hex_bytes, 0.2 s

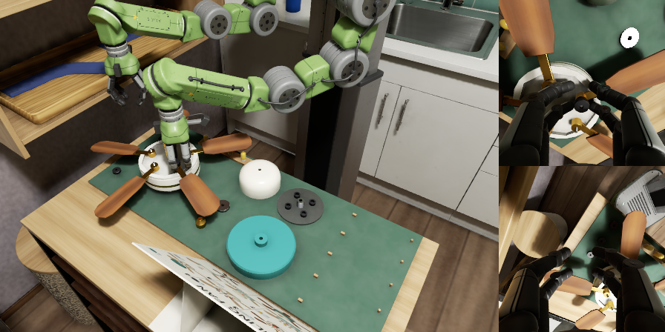R -376 613 949, 0 100 -1, 100 0 0, 31, tips 19 -24 146, 18 23 147, -18 24 146, -18 -23 147. L -205 676 735, 0 100 0, 16 0 -99, 19, tips 19 17 147, 18 -19 146, -18 -20 146, -18 19 147. Base. Camera 786, -2 69 72, 100 3 0

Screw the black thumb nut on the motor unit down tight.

800800800800800800C0D8008008008008008008008008008008008007F38548037F97FECF8E418007E27F380081A7F38008217F58007D07EC800800800
